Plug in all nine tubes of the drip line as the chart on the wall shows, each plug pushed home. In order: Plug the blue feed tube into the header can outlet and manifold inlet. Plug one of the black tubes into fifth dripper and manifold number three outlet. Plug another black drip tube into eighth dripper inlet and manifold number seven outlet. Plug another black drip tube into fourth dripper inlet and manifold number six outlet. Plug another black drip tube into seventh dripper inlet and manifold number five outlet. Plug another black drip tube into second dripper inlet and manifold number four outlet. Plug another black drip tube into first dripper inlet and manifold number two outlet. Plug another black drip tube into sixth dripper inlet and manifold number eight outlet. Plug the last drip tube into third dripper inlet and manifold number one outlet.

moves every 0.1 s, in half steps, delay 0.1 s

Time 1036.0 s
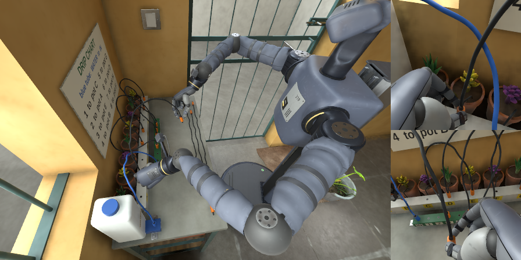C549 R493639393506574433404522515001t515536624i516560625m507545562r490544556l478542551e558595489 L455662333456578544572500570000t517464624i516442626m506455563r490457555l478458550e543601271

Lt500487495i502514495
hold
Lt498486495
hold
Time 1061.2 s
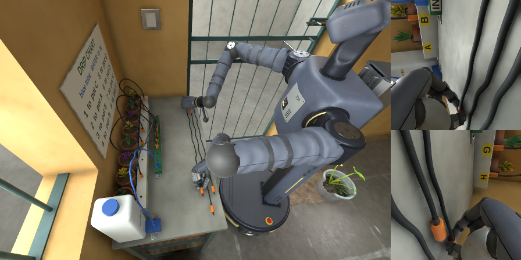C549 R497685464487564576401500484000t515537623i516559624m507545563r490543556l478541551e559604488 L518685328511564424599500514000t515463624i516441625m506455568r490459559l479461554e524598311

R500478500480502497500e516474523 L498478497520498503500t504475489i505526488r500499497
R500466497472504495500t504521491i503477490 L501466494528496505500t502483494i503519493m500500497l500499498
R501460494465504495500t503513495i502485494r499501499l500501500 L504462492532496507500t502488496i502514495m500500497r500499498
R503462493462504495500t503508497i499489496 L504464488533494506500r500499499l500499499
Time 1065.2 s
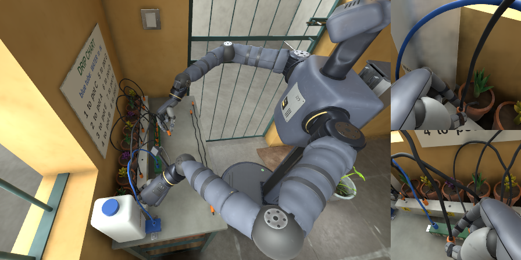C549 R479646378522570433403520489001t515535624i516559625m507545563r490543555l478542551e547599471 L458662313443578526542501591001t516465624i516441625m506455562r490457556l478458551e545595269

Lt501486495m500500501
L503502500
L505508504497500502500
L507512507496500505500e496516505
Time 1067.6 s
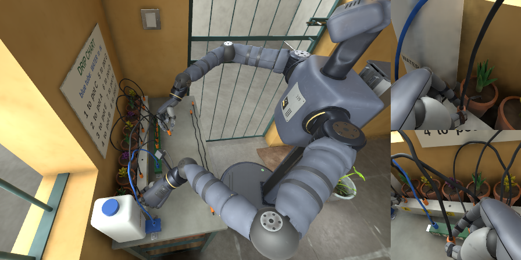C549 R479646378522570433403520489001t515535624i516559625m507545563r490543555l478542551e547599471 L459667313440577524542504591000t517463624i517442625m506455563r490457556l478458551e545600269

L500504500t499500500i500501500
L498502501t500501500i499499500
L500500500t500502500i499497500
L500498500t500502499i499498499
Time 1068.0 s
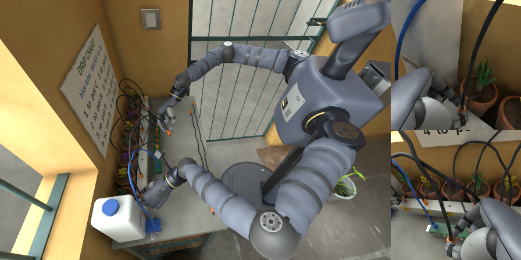C549 R479646378522570433403520489001t515535624i516559625m507545563r490543555l478542551e547599471 L459667313441577524542504590003t517465624i517439626m506454563r490457556l478458551e545600269

L500494500
L496486501504500499500
L493480500506500498500t500502500m500501503r500501502l501501502
L494486499506500498500t499502501m500501504r500501504l500501503
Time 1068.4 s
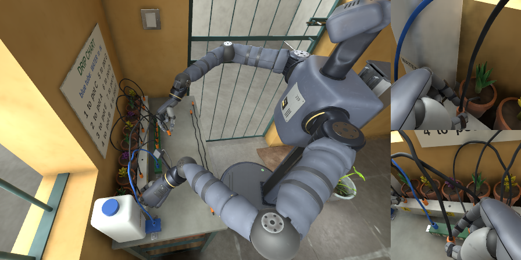C549 R479646378522570433403520489001t515535624i516559625m507545563r490543555l478542551e547599471 L458666313442577526542502591006t517467623i516438625m506455563r490457556l478458551e546600268

Lt498502501m500501507r500503505l501502506
Lm500500504r500501506l500501504
Lm500500502l500500503
Lm500500502r500499503l500500502
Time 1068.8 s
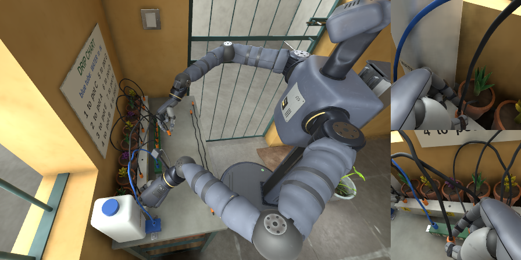C549 R479646378522570433403520489001t515535624i516559625m507545563r490543555l478542551e547599471 L458664313442577527542500591008t515469624i516438625m506456569r490460563l478460557e546599268

Lr500500502
Li499500501m500500502r500500502
L502502499m500500502l501500501
Lm500500502r500500501
Lm500500502
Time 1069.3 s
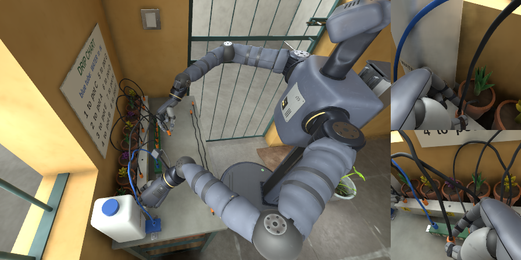C549 R479646378522570433403520489001t515535624i516559625m507545563r490543555l478542551e547599471 L458665312442577527542500591008t515470624i515437626m506456572r490459566l479460559e546599268

Lm500500502l500501501
hold
Lt500495500i501507500
L501498502
L502498503t500495500i501508500
Lt500495500i501507499
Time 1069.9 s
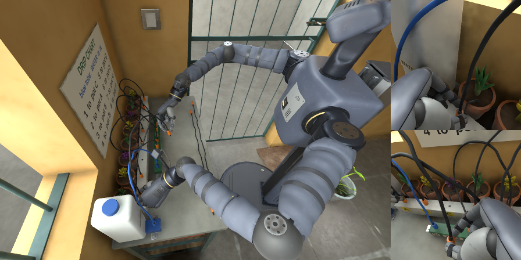C549 R479646378522570433403520489001t515535624i516559625m507545563r490543555l478542551e547599471 L458665313442577527542500591002t515466625i516442626m506456574r490459566l479461560e546599267

Lt500495500i501503499
Lt500494498i501509497
L500502500t501483493i503521492m500500498r500500498l500499498
L499504498t503473488i506531486m500500497r500500497l501500497
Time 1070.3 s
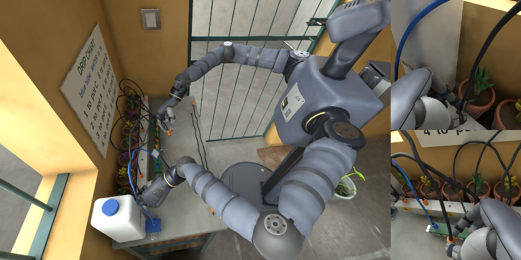C549 R479646378522570433403520489001t515535624i516559625m507545563r490543555l478542551e547599471 L458664313442577527542500591000t515463625i516445626m506456574r490459566l479461560e546599268

L500510500t503470486i505533483m500500497l501500497
L502518499m500500497r500500497l501499497
L503528498t504468485m500500497r500500497l501500498
L503536498m500500497r500500497l500500498
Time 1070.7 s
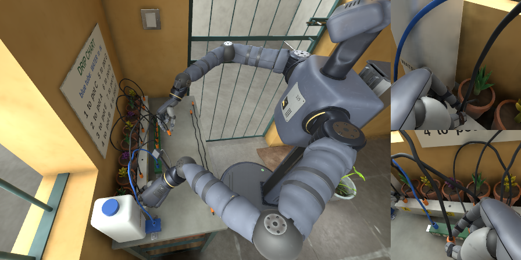C549 R479646378522570433403520489001t515535624i516559625m507545563r490543555l478542551e547599471 L458665313441576527542500591000t515464625i517448626m506456571r490460563l479460556e546600268

L503544498m500500497r500500497l500500498e491510511
L502552496
R493504497 L504554495498500494500i505532482m500500497r499499497l500499498
hold
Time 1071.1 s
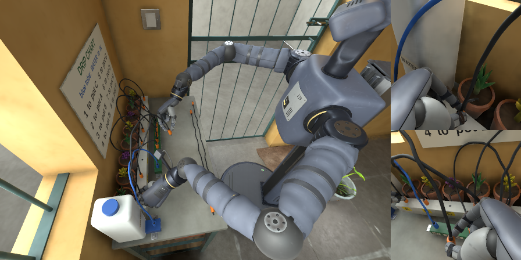C549 R480646378522570432403520489001t515535624i516559625m507545563r490543555l478542551e547599471 L458666313440575528542501591000t516464625i518448626m506456567r491460559l479460554e546600268

L500534500m500500497l500499498
L502514503
L501502504m500499498r500499499l500499499
L499494506
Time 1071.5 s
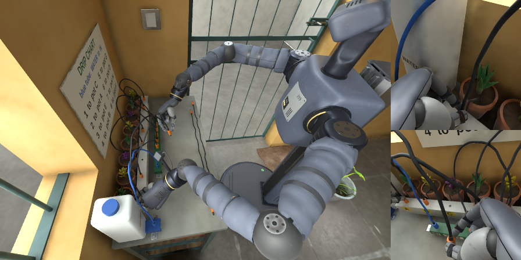C549 R479646378522570433403520489001t515535624i516559625m507545563r490543555l478542551e547599471 L458667312441576527542501591000t518463624i517448626m506456563r490459557l478459551e546600268

L501492504
L501492504r500499499
hold
hold
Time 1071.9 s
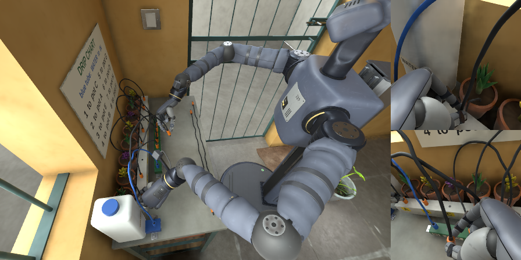C549 R479646378523570433403520489001t515535624i516559625m507545563r490543555l478542551e547599471 L458666312442577527542500591000t517463624i517448626m506455562r490458556l478458551e546600268

L501500502t502473488i505529485m500500501r500500501l500500501
L502504499t500486494i502514493m500501505r500500503
Lt499501499i499496499m500501506r500502508l501502504
R500500500500500497500 L503498498t499507500i499490499m500502508r500501506l501503507
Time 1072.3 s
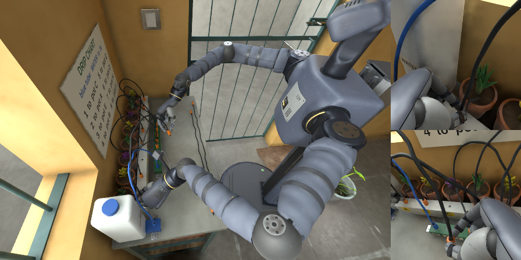C549 R479646378522570433403520489001t515535624i516559625m507545563r490543555l478542551e547599471 L458666312442577527542500591000t516463624i516447626m506456564r490458557l478458552e546600268

R497502500501500492500 L515474497500504500500t499508500i499489499m500500507r500501503
R498500497504502488500 L529448492501512502500t499506501m500500505r500500502e533476467
R499496491507510483500 L538438488504522502500t499502501i499497501r500500502l500500502e556468448
R494494485510520483500 L541438486505530504500r500500502
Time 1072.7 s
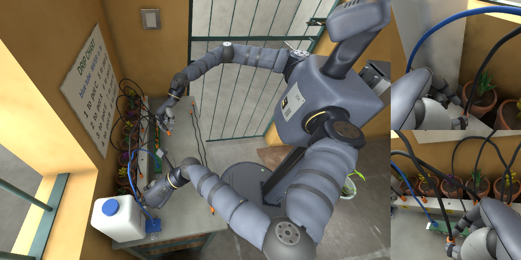C549 R478647377527570434404528491001t515535624i516559625m507545563r490543555l478542551e547599469 L462659311443576531548500588010t515471624i515436625m506456574r490459564l479461558e550597264

R489498474512528489500 L537446483505530504500t500499500
R484504470514532495500 L533454484505528504500i500501500r500501501
R480512475514534500500 L531458488504526502500
R480520482513534505500e489466454 L535458490504526502500
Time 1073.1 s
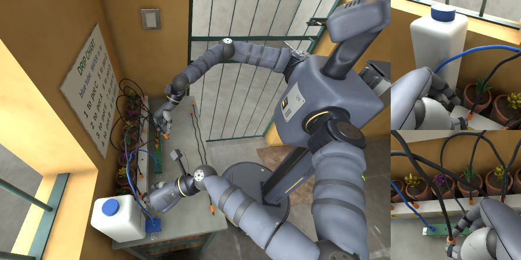C549 R475647372518574435407534514001t515535624i516559625m507545563r490543555l478542551e543592461 L471648308450574545566499575009t515470625i515436626m506457574r490460566l478461560e566593253

R482526488513534508500e491468453 L540464494505526504500
R484530492513534508500 L542468497505526504500
R485532493515534507500t501512496i502489496 L544474503505526504500
R487534495513534508500 L541480510504526502500
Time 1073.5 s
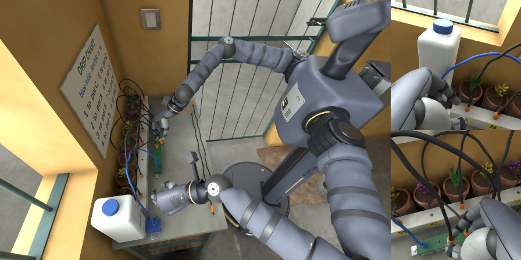C549 R470653370498581441412527540001t515535624i516559625m507545563r490543555l478542551e541586451 L480640308458571557579498561008t515470625i515436626m506457574r490460566l478461560e580594246

R489536495512534511500 L528476519504526502500
R493538497512534514500 L511470526502526503500
R495534496509532516500e496538463 L492482530502524503500
R498534497507528520500e496552471 L478500531504524502500
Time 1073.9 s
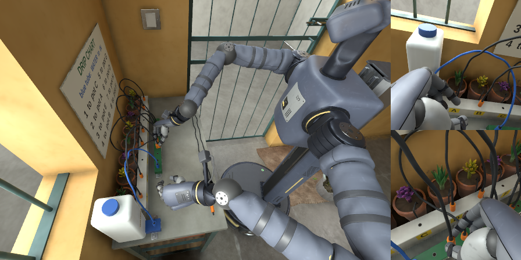C549 R468661369477585452424515563001t515535624i516559625m507545563r490543555l478542551e540587440 L485634313468569566590499544008t515470625i515436626m506457574r490460566l478461560e587594244

R499534498505526524500t501514496i502487496e500554476 L469518529504526502500
R499530498503524525500t501512496i502488496e503550476 L469526522505528504500
R502520496499514520500t501513496i502487495e502542486 L478522513504524502500
R500512497499504513500i502487495e503530500 L486510505502514503500
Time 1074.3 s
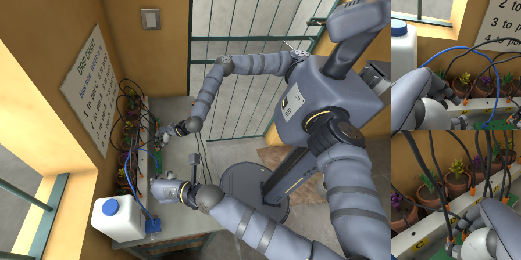C549 R466667369457581460434502575001t515536624i516559625m507545563r490543555l478542551e540599434 L480637318480566572596499528008t515470625i515436626m506457574r490460566l478461560e580593246

Ri502487496 L495504503501506502500
hold
R501498502 L500498500
hold
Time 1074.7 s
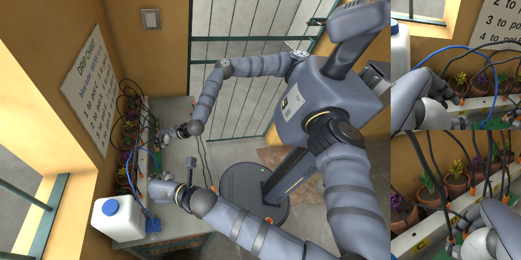C549 R466668369452578461436499576001t515536624i516559625m507545563r490543555l478542551e540602434 L478639319484565574598500521008t515470625i515436626m506457574r490460566l478461560e577593247

hold
hold
R503506498501500504500
R504512495500500507500e502522496
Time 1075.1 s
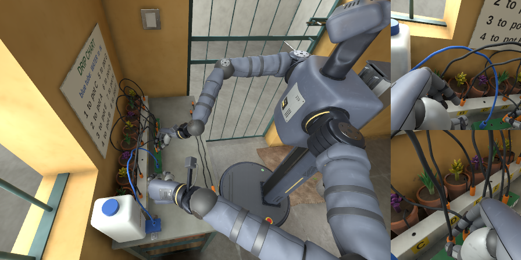C549 R466668369451578461436499576001t515536624i516559625m507545563r490543555l478542551e540602434 L478639319484565574598500521008t515470625i515436626m506457574r490460566l478461560e577593247

R504512495e504526502
R500508503e502522503
R496506505e503518508
R497506507e502518506
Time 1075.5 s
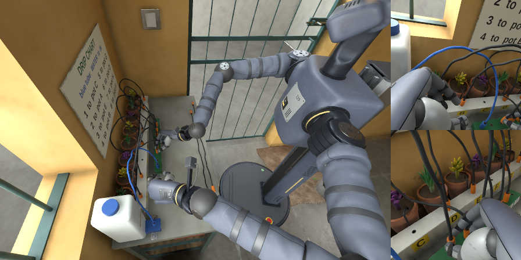C549 R467671368450577461436497576001t515536624i516559625m507545563r490543555l478542551e541607434 L478639319484565574598500521008t515470625i515436626m506457574r490460566l478461560e577593247

R500506503e502520503
R500508500e504518502
hold
Rt501514495i502485494
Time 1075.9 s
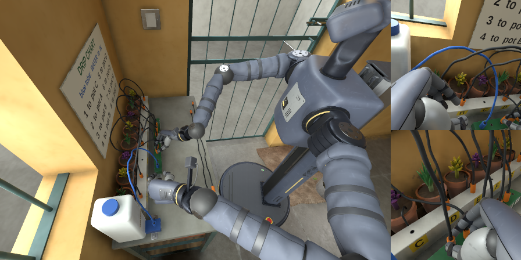C549 R466672369449577461436497576001t515536624i516559625m507545563r490543555l478542551e541611435 L478639319484565574598500521008t515470625i515436626m506457574r490460566l478461560e577593247

Rt502517494i503482493
Rt502520492i504480491
R502504499t503526489i505474488l501499500
R502508499t504532485i504469484
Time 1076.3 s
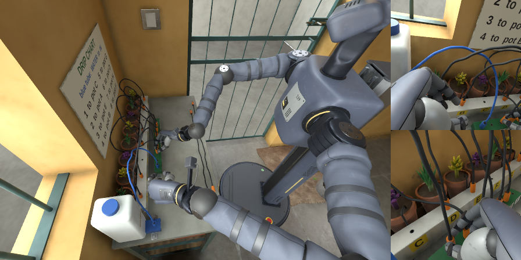C549 R466672369449577461436497576000t516536624i519558625m507545563r490543555l478542551e541611435 L478639319484565574598500521008t515470625i515436626m506457574r490460566l478461560e577593247

R500512500t504533484i504467482e503520498 L500500500
R501518502500500500500t504533483e504526499
R501522502t504534483e506524501
Re504518499
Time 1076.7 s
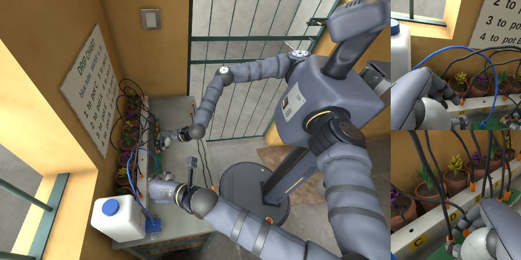C549 R467673369449576461436496577000t516537624i516558625m507545563r490543555l478542551e542613436 L479639319484565574598500521008t515470625i515436626m506457574r490460566l478461560e577593247

hold
hold
R500510500t503530485i506470484m500500501r500499501l500500501
R500504500t501517494i503482493m500500504r500498504l501498502e502510503
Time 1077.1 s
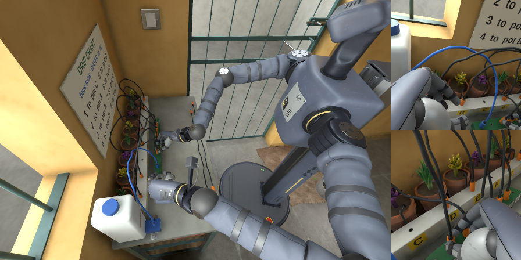C549 R467673369448576461436496577000t516537624i516558625m507545563r490543555l478542551e542615436 L479639319484565574598500521008t515470625i515436626m506457574r490460566l478461560e577593247

R500502500t500500499i500498499m500499508r500498507l501498505e504518502
R500502500t499494501i499504501m500499509r500498508l501498507e504516502
R500500500t499494500i499504500r500500504l500499506e504512502
R500496500t500495501i499504500m500499503r500500502e504512502
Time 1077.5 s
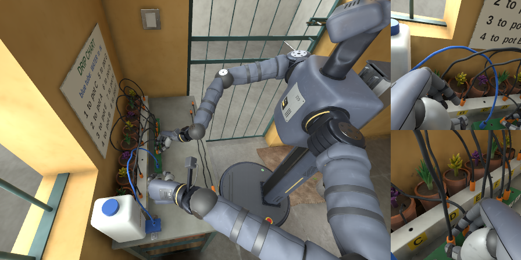C549 R467673369449577461436496576004t515533624i516561626m507543571r490540563l479539557e543617437 L478639319484565574598500521008t515470625i515436626m506457574r490460566l478461560e577593247

R498488501498500497500t500498500m500500502r500500502e502506506
R496482501497500495500i499503500e501500509
R496484501495500496500t500501500e500502503
hold
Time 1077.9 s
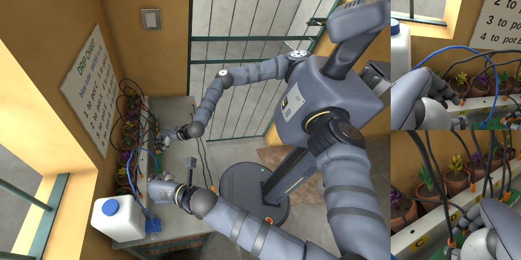C549 R466671369451577459436499577008t515530624i515563625m507543574r490540566l478539559e543619438 L478639319484565574598500521008t515470625i515436626m506457574r490460566l478461560e577593247

R500500500500500500500
hold
hold
Ri500501501
R501500502t500505500i500497501
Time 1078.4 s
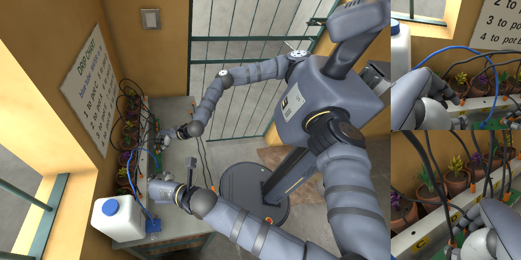C549 R466670369451577459436500577008t515531624i515563625m507544574r490540566l478539559e544619438 L478639319484565574598500521008t515470625i515436626m506457574r490460566l478461560e577593247

Ri500496500
R502502503t500505500i501493500e503510505
R501502502t500505500i501494500e504512502
Rt500504500i501494500
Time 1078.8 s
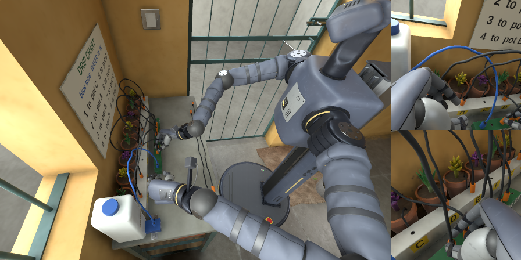C549 R466671369451577459436500577001t515535624i516559626m507544574r490540566l478539559e544620438 L478639319484565574598500521008t515470625i515436626m506457574r490460566l478461560e577593247

Rt500504499i501494498
R500502500t500507497i501492496m500500498r500500498l501501499
R497504500t501509497i502490497m500500497r500500497l501501498e503510498
R498510501m500500497r500500497l501500497e506518498
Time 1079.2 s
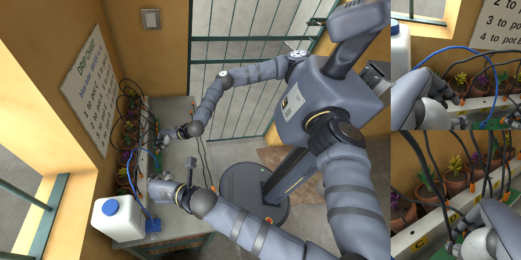C549 R466671369451577459436500577000t515537624i516555625m507544573r490541565l479539559e544621438 L478639319484565574598500521008t515470625i515436626m506457574r490460566l478461560e577593247

R501518502i501491498m500500497r500500497l500500498e509522499
R501526502e510524497
R501534502e511528495
R504540502e510526497
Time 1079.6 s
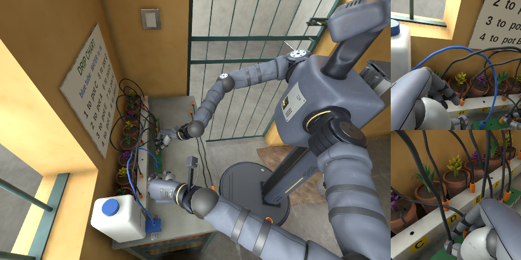C549 R466671369450576459436499577000t517537624i516554626m507544570r490540562l479540556e545624438 L479638319484565574598500521008t515470625i515436626m506457574r490460566l478461560e577593247

R504548502
R503550500r500500501
Ri501492497
R502532499m500500501
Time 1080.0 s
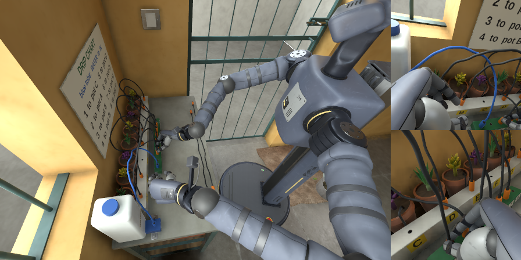C549 R466673370449575459436499577000t519536625i517554626m507544570r490540562l479540556e547627438 L479638319484565574598500521008t515470625i515436626m506457574r490460566l478461560e577593247

R500514497
R498500497
R498492497
R500490497
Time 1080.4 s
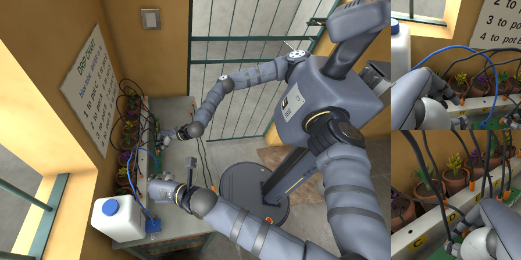C549 R466673369451577459436500577000t517536625i516554626m507544570r490540562l479540556e546626438 L478639319484565574598500521008t515470625i515436626m506457574r490460566l478461560e577593247

hold
Rt500510497i501490497m500500499r500501499
Rt501511497i502489496m500500497r500501498l500501498
Rt501512496i502488495r500501497
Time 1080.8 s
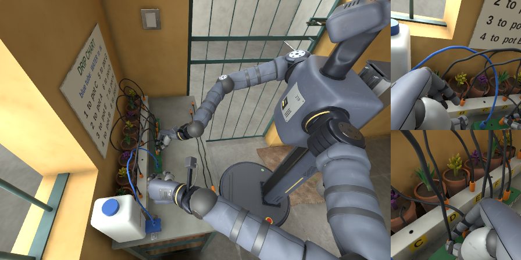C549 R466672369451577459436500577000t515538624i516555626m507544570r490541562l479540556e546626438 L478639319484565574598500521008t515470625i515436626m506457574r490460566l478461560e577593247

R500498500t502510497i502489496r500500499
R500502500t501503498i501497498m500500502r500500502l501500501
R501504502t501495500i500505500m500498504r500500504l501499504
R501502502t501492500i499508500m500498504l500500503
R503492505t501492501i499508500m500499503r500500502l500500502 L506500501494502499500
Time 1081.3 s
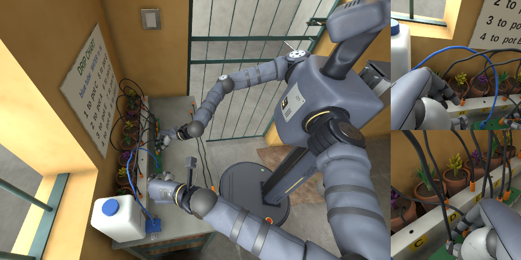C549 R466672369451577459436500577000t515537624i516556625m507543570r490541562l479540556e546626438 L478639319484565574598500521008t515470625i515436626m506457574r490460566l478461560e577593247

R510478510t500496500i499507499m500501502r500500502l500500502 L515500504486502498500
R517460517i499506500l500499502e495480531 L527498508478500496500
R528444526m499501501r500499501e493474542 L540498508472500495500
R535436532506498498500r500499501e495470548 L548500503469500495500
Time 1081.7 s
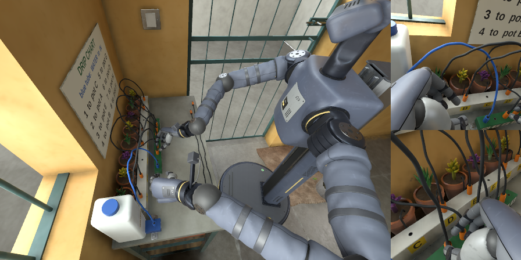C549 R468667371451577459436500577008t515530624i515564625m507543573r490541565l478540559e546624442 L481639319486572568598500521008t515470625i515436626m506457574r490460566l478461560e578593247

R536436533514492495500i500498500e493462546 L549504500469502495500
R535440536523488491500i500497500 L548506495468502493500
R536446543530484486500 L547508494468500493500
R536454551532482487500 L547508494468500493500
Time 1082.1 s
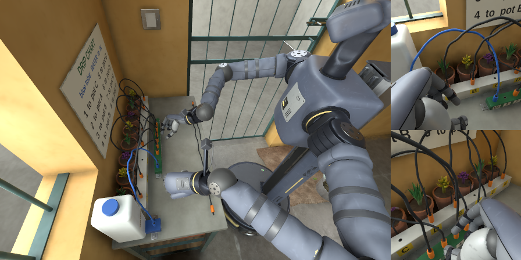C549 R475655377454581463433496574009t515530624i515565625m506543574r490540566l478539560e544616452 L491640319489585552598501520008t515470625i515436626m506457574r490460566l478461560e582593246

R536464558532482487500 L547510494468502493500
R535474563532484487500e506458547 L547510494468502493500
R532484566532484487500e509458547 L546512492469502495500
R530492567534482486500e512466545 L543516492469502495500
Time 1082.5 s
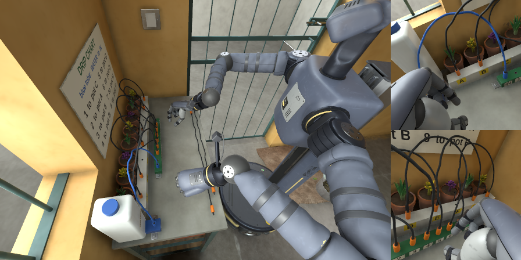C549 R483646390466592478423486563008t515530624i515564625m506543574r490540566l478539560e545607462 L501642316493595530598501520008t515470625i515436626m506457574r490460566l478461560e583593246

R528500568534482486500e515468546 L543520492468500493500
R530504570532484487500 L540524494468500493500
R530504570532484487500 L538530495468502493500e469492512
R527506569532482487500 L535534495468502493500e463488517
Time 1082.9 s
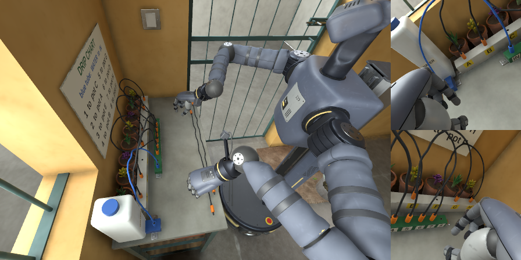C549 R491645407478598501414480546008t515530624i515564625m506543574r490540566l478539560e548600473 L512647313498600504598502519008t515470625i515436626m506457574r490460566l478461560e580592246

R527510569532482487500 L531536495468500493500
R528518568532484487500 L528540498468500493500
R527526566534484489500 L526544499468500493500
R525538560534484489500e520490528 L523546498468500493500
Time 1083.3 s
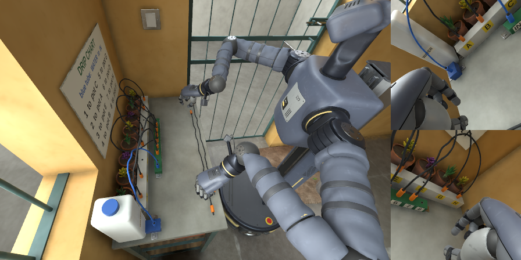C549 R498648423486596523407479529008t515530624i515564625m506543574r490540566l478539560e553596482 L519655311502598480598501518008t515470625i515436626m506457574r490460566l478461560e570591250

R523548553532484487500 L520546501468502493500
R518560543532484487500 L517548500468502493500
R517570534532482487500 L516550501468500493500
R513572525532482487500 L511550502469500495500
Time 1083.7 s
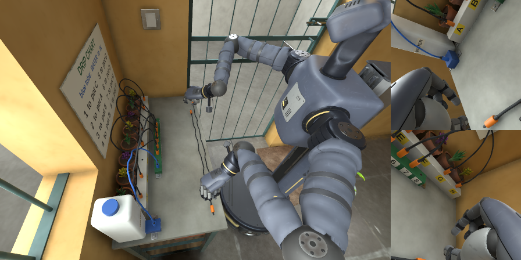C549 R503658436490589545402483512008t515530624i515564625m506543574r490540566l478539560e556596486 L524665310507590457599501517008t515470625i515436626m506457574r490460566l478461560e555593260

R508570519531484488500e484520474 L511548502469500495500
R506562513532484490500 L511542502468500493500
R506550508534482489500 L508534501468502493500
R506538505529484489500 L507524503472502495500e458518559
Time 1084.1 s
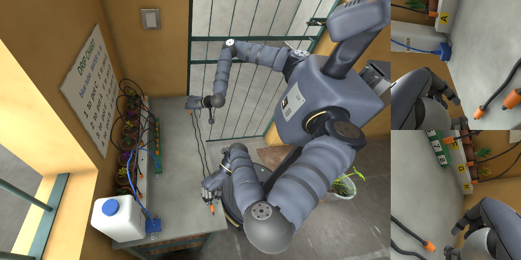C549 R505672442490576564400491496008t515530624i515564625m506543574r490540566l478539560e554600482 L527675310510577437599500517008t515470625i515436626m506457574r490460566l478461560e542599273

R503526505523488491500 L504516502478500496500e461500559
R502514503515492494500 L501508502485500496500e474494543
R500504500 Le489494520
hold
